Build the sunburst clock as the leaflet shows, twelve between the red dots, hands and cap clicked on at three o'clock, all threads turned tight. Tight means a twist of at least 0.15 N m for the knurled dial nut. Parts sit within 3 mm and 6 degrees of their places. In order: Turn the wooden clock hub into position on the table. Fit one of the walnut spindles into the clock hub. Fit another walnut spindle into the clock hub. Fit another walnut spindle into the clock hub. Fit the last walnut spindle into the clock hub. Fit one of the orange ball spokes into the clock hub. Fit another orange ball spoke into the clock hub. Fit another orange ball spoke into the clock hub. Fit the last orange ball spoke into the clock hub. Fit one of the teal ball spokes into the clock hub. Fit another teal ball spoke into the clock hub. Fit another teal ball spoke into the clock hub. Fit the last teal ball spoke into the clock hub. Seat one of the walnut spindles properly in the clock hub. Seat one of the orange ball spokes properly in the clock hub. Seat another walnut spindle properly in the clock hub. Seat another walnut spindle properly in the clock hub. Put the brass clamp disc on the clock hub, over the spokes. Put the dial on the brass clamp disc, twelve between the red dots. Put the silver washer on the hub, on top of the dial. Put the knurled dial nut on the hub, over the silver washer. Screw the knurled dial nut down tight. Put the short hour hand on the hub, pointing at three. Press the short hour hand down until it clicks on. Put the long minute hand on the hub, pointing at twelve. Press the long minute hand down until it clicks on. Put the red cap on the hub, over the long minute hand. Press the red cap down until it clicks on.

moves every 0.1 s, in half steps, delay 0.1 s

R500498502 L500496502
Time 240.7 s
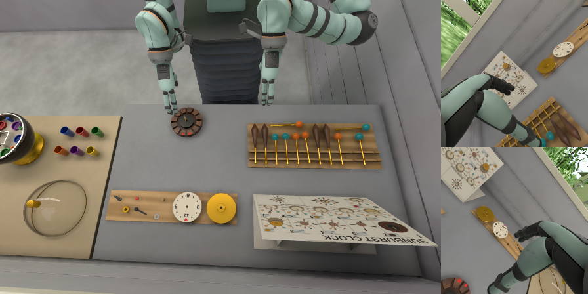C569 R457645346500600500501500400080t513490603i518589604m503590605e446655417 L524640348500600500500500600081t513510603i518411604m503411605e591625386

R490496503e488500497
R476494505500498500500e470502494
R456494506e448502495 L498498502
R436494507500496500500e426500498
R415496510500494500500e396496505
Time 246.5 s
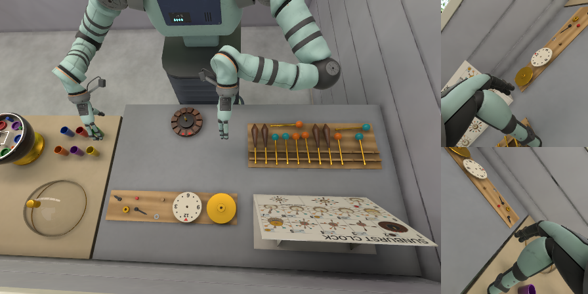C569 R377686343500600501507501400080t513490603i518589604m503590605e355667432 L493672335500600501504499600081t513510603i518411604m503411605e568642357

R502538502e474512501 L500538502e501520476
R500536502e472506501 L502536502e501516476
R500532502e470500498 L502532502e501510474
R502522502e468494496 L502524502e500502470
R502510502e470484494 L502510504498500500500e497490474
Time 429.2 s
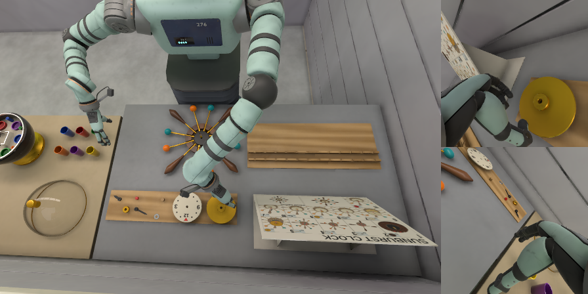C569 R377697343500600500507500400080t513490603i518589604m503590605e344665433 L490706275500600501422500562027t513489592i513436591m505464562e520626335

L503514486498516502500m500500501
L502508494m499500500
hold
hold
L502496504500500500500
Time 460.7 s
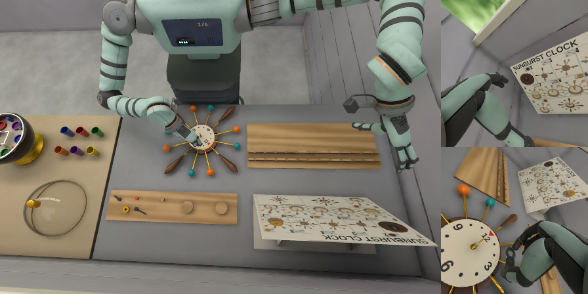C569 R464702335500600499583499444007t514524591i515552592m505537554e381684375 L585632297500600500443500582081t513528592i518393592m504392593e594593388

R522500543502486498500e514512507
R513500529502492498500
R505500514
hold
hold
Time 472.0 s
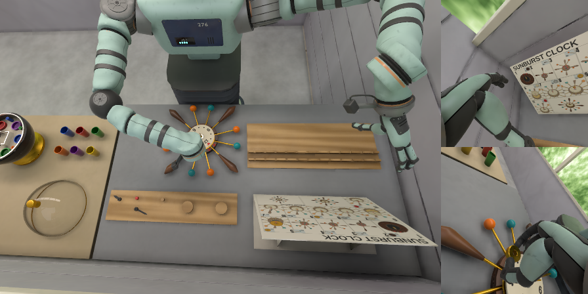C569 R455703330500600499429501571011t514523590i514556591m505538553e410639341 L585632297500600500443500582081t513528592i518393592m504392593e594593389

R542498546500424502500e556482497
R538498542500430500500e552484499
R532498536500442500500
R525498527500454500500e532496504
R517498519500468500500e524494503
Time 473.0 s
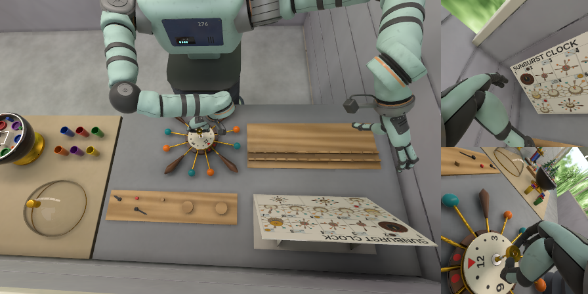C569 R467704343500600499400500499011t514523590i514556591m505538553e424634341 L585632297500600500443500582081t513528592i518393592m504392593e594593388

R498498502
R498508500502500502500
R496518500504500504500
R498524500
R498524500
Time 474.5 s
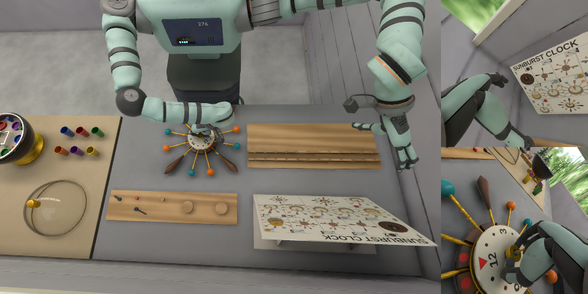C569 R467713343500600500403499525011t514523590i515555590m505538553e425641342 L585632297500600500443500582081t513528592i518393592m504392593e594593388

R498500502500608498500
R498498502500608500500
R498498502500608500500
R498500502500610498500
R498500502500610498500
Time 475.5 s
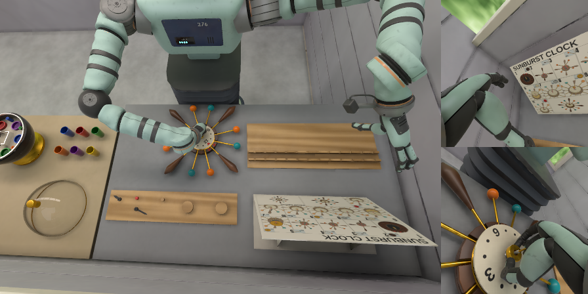C569 R468713343499600499565501576010t513524590i515555590m505538553e388643345 L585632297500600500443500582081t513528592i518393592m504392593e594594388

R498498500500586498500e453474514
R498498502500562498500
R500498502500534498500
hold
hold
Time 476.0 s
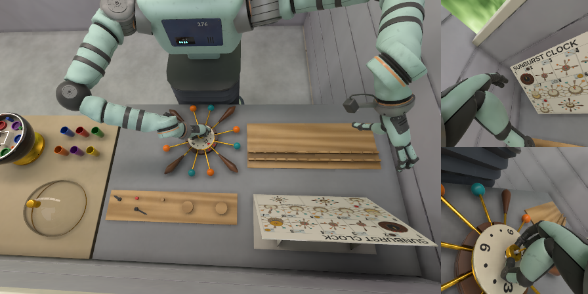C569 R467713342499600499596501526010t514524590i515555591m505538553e381637347 L585632297500600500443500582081t513528592i518393592m504392593e594593388

L498496502
Rt501504499i500496499
R498496502t500501500i500499500
R498494502500494500500t500499500i500501500
R500496502500474500500t500498500i500501500
R500498502500450500500t500498500i500501500
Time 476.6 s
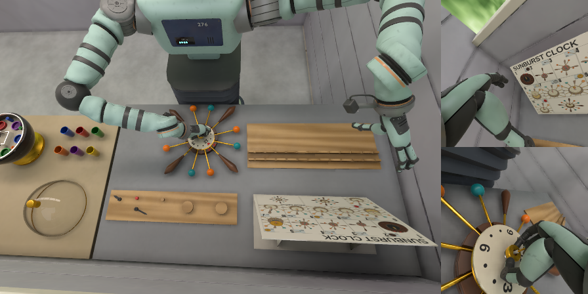C569 R467713342500600499594501535012t514522590i514557591m505538553e382639346 L585632297500600500443500582081t513528592i518393592m504392593e594593388

R500498502500420500500t499497500i500502500
R500498504500398500500t499496500i500504499
R500498504502388500500
R500496504500386500500i500502500m500499502e597498477
R498496504498386500500t500499500m500499505
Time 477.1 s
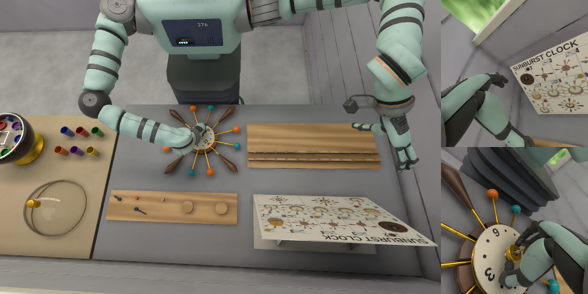C569 R468713343501600500528499596019t513518590i514561590m505538553e400644342 L585632297500600500443500582081t513528592i518393592m504392593e594593388

R496496504498386502500i499501501
R498496504498384502500m500500505
R498498502498386502500m500500505
R496498500498386502500
R496498502496386502500m500500503
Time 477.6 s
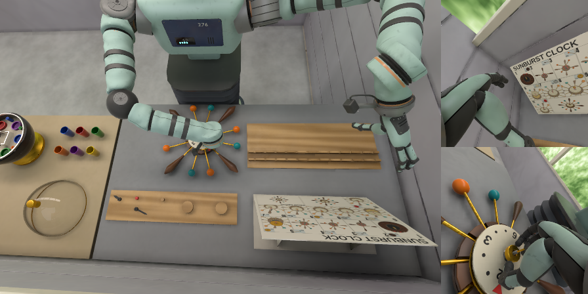C569 R467713343501600501428500569019t513517590i514562591m505537561e420642341 L585632297500600500443500582081t513528592i518393592m504392593e594593388

R496498502496386502500
R496496500498386502500
R496496500498386500500
R498498502498386500500
R498498502498388500500e466524502
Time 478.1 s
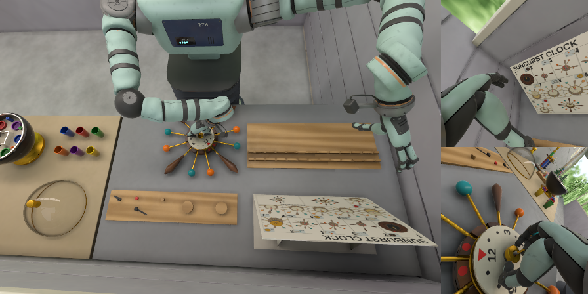C569 R467713343500600500405500467019t513517590i514562591m505537562e421645342 L585632297500600500443500582081t513528592i518393592m504392593e594593388

R498498502498392500500
R498498502500412500500
R498498502500436500500t501502500i500497500e449538513
R498498502498466500500t501505500i500495500
R498498502
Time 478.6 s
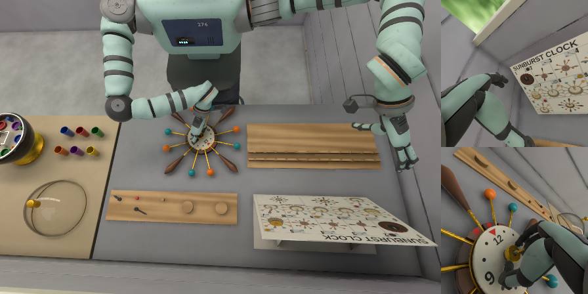C569 R467713343500600500450500413016t514519590i514559591m505537562e409653344 L585632297500600500443500582081t513528592i518393592m504392593e594593388

Ri501495500
Rt500501500i500495500
Rt500499500i500499500
Rt500501499i500498498m500500498
Rt501504498i501496497m500500497
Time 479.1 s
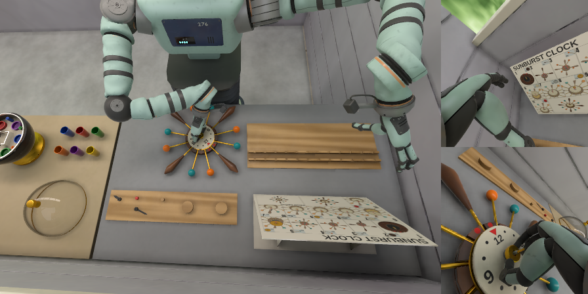C569 R467713343500600500450500413013t514521590i514556591m505537562e409653344 L585632297500600500443500582081t513528592i518393592m504392593e594593388

R500496502500504500500i501496498
R500496502500524500500t501506499i501494499m500500497
R500498502500550500500
R500498502500580500500m500500497
R500498502500602500500
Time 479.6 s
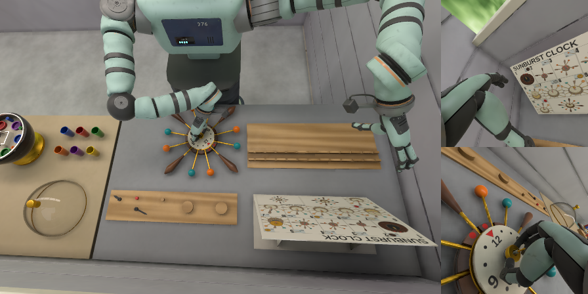C569 R467713343500600500423500437010t514523590i515554591m505537557e418645342 L585632297500600500443500582081t513528592i518393592m504392593e594593388

R500496502500612500500m500500497
R500496502500616498500
R498498502500616498500
R498498502500616500500m500500498
R500498502502616500500
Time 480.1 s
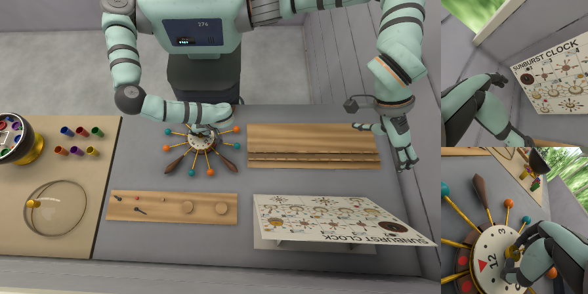C569 R467713343500600499407500538010t514523590i515554592m505537554e426637341 L585632297500600500443500582081t513528592i518393592m504392593e594593388

R500498500500616498500
R498498500500616498500
R498498500500616498500
R498498500500616500500
R498498500500616500500
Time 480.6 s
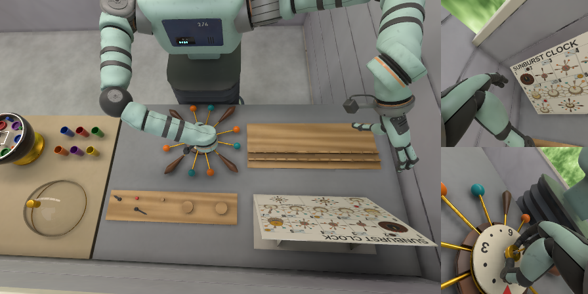C569 R468713343499600499491501600010t514523590i515555592m505537553e410639340 L585632297500600500443500582081t513528592i518393592m504392593e594593388

R496498502500616498500e405504509
R496498502500616498500
R496498500500616498500e415486518
R496498500500610496500
R498498502500590496500
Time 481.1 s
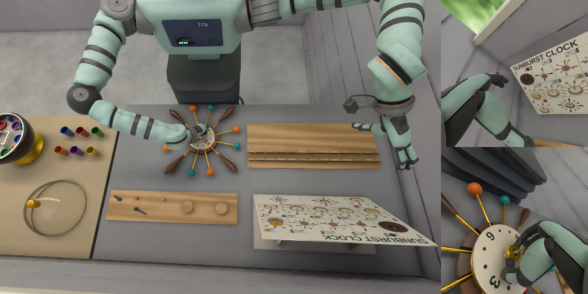C569 R468713342499600500584501555010t514523590i515555592m505537553e387635344 L585632297500600500443500582081t513528592i518393592m504392593e594593388

R498498502500566498500e486456501
R498496502500536498500
R498496504
hold
hold
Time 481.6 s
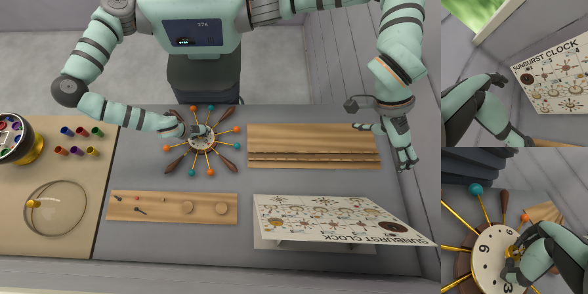C569 R468713342500600500596500526010t514523590i515555592m505537553e386629344 L585632297500600500443500582081t513528592i518393592m504392593e594593388

R498498504500498500500t501503499i501495498
R498498502500494500500t500501499i500498499
R498498502500474500500t500499500i500501500
R498498504498450500500t500498500i500501500
R498498504498422500500t499497500i500502500
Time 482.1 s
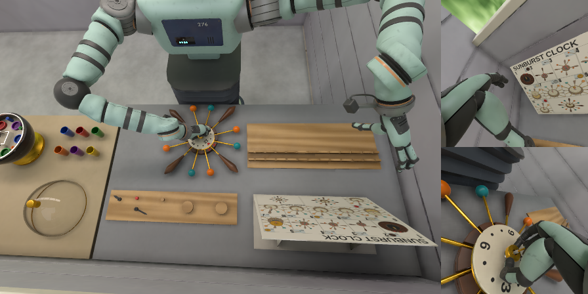C569 R467713342500600500589500545012t514522590i514557592m505537553e386634344 L585632297500600500443500582081t513528592i518393592m504392593e594593388

R500498502500398500500t499497500i500502500e563536485
R500498502500388500500t499495500i499505499m500500501
R500496504500384500500t500497500m500499505
R500496504500386502500i499503499m500500505e599502487
R498496502498386502500m500500505
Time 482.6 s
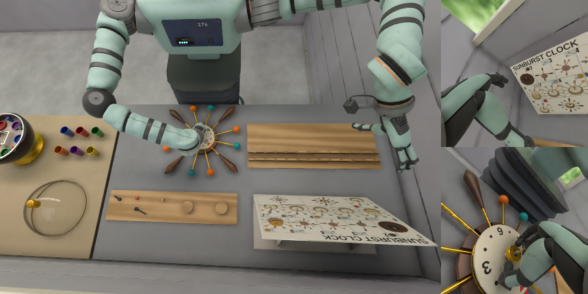C569 R468713343501600501507499600019t513517590i514562591m505536557e406640341 L585632297500600500443500582081t513528592i518393592m504392593e594593388

R496498502496384502500m500500505
R496498502496384502500e580490502
R496498502498386502500m500500503
R496498502498386502500
R496498502496386502500
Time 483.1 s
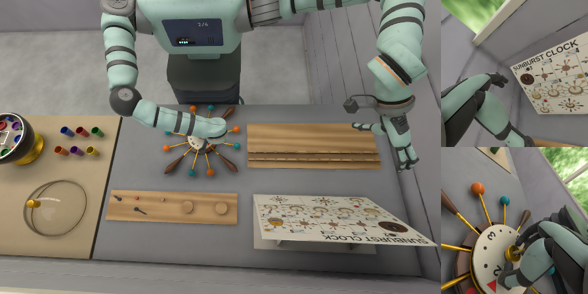C569 R467713343501600501415500552019t514517590i514562591m505536562e424639341 L585632297500600500443500582081t513528592i518393592m504392593e594593388

R496496500496386502500
R498496500498386500500
R498498502498386500500
R498498502498388500500
R498496500500392500500
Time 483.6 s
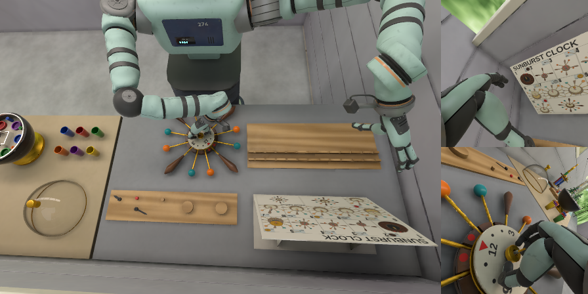C569 R467713343500600500415500448019t514517590i514562591m505537562e420643342 L585632297500600500443500582081t513528592i518393592m504392593e594593388

R498498502500412500500e433564515
R496498502498438500500t500503500i500498500
R496498502498468500500t501505500i501495500
R498498502498490500500
R500498502i500495500
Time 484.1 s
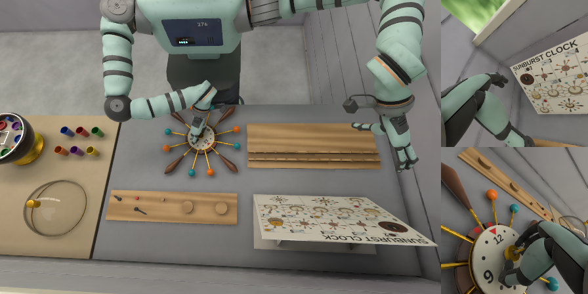C569 R467713343500600500450500413014t514521590i514558591m505537562e409654344 L585632297500600500443500582081t513528592i518393592m504392593e594593388

Rt499497500i500496500
Rt500497500
Rt500500499i500499499
Rt500504499i500497499m500500497
Rt501506498i501496498
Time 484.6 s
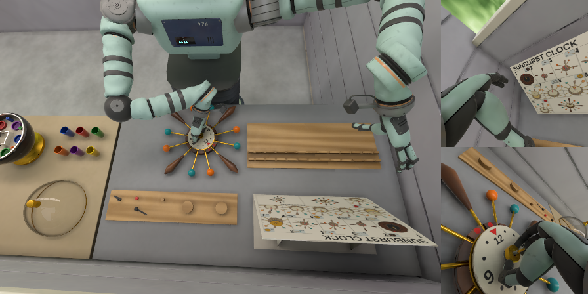C569 R467713343500600500450500413013t514520590i515555591m505537562e409654344 L585632297500600500443500582081t513528592i518393592m504392593e594593388

Rt500504499
R500496502500504500500t501505499i501494498m500500497
R500498502500524500500
R500498502500550500500t501505499m500500497
R500498504502578500500m500500497
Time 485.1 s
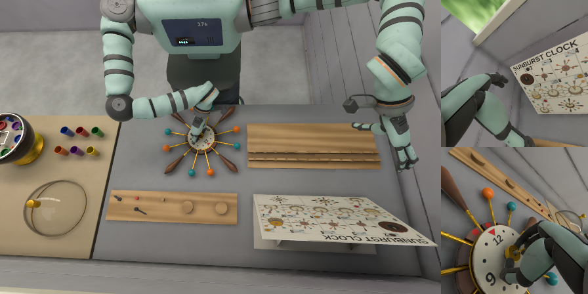C569 R467713343500600500435500424011t514522590i515555591m505537557e414649343 L585632297500600500443500582081t513528592i518393592m504392593e594593388

R500498502500602500500t500505498
R500498502500614500500i501493498m500500498e550462497
R500496502500616498500
R498496502500616498500m500501498
R498498502500616500500
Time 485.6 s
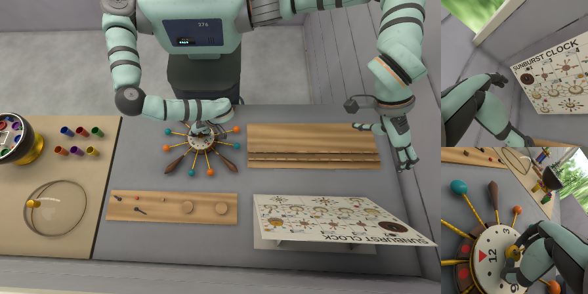C569 R467713343500600500401500517010t514523590i515555591m505537554e426639341 L585632297500600500443500582081t513528592i518393592m504392593e594593388

R500498502500616500500
R498498502500616500500
R498498500500616498500
R498498500500614498500
R498498500500614498500
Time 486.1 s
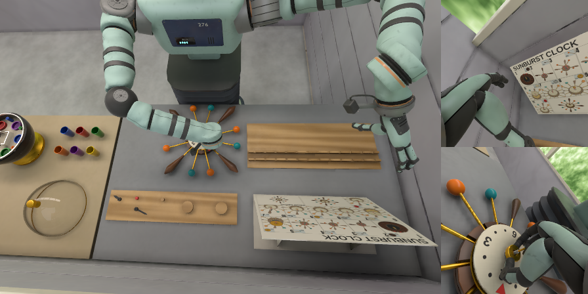C569 R468713343500600499470500595010t514523590i514555592m505538553e414639340 L585632297500600500443500582081t513528592i518393592m504392593e594593388

R498498500500616500500e414506506
R498498502500616500500
R496498502500616498500e407496515
R496498500500614498500
R496498500500610498500
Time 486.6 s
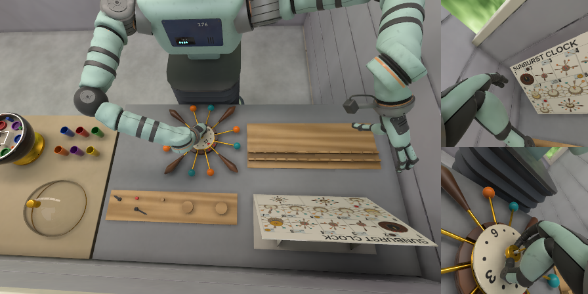C569 R468713343499600500563501578010t514523590i514555592m505538553e395639342 L585632297500600500443500582081t513528592i518393592m504392593e594593388

R498496502500590496500e455462510
R498496502500566496500
R498496504500536498500
hold
hold
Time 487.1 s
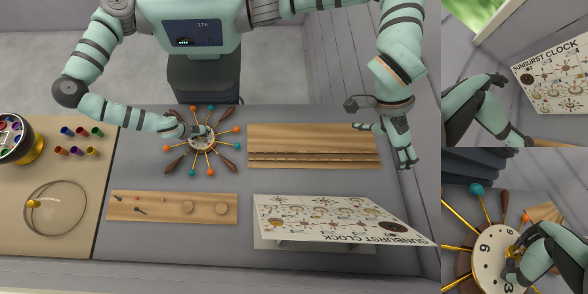C569 R468713342500600500597500526010t514523590i514555592m505538553e385629344 L585632297500600500443500582081t513528592i518393592m504392593e594593388

hold
Rt501503499i501495498
R498498502498494500500t500501499i500498499
R498498502498474500500t500499500i500501500
R498498502500450500500t500498500i500501500
R500498502500420502500t499498500i500502500
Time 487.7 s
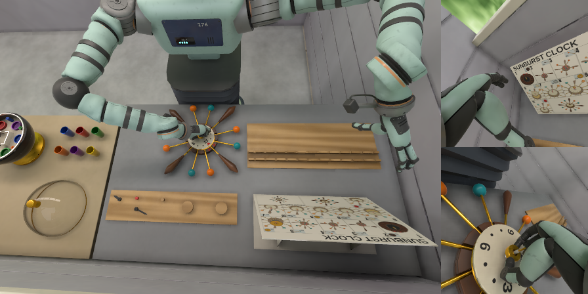C569 R467713342500600500592500540012t514523590i514557592m505538553e385635344 L585632297500600500443500582081t513528592i518393592m504392593e594593388

R500498504500398502500t499497500i500502500e563536485
R500498504500388500500t499494501i499505500m500500501
R500496504500384500500t499495500i499504499m500499505e593510483
R498496504500386500500t500498500m500500505
R498498504498386502500m500500505
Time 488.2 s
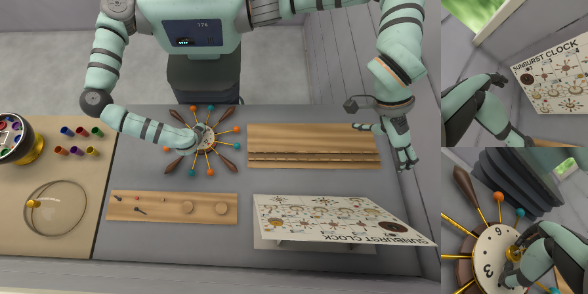C569 R468713343501600500517499599020t513516591i514562592m505537556e406641341 L585632297500600500443500582081t513528592i518393592m504392593e594593388

R498498502498386502500m500500505e592490499
R496496502498386502500
R496496502496386502500
R496498502496384502500m500500501
R496498500498384502500
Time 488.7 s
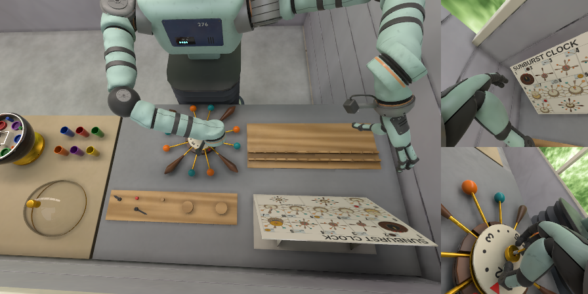C569 R467713343501600501421500561020t513517590i514562591m505537562e424639341 L585632297500600500443500582081t513528592i518393592m504392593e594593388

R496498500498386502500m500500501
R496498502498386500500
R498498502498386500500
R498496500498388500500
R498496500498392500500
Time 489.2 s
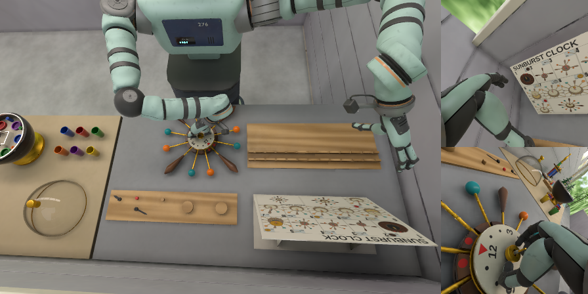C569 R467713343500600501410500457019t513517590i514562591m505537562e420644342 L585632297500600500443500582081t513528592i518393592m504392593e594593388

R498498502498412500500
R498498502498438500500t501503500i500497500e441560519
R498498502500466500500t501505500i500495500
Ri501495500
Ri501495500
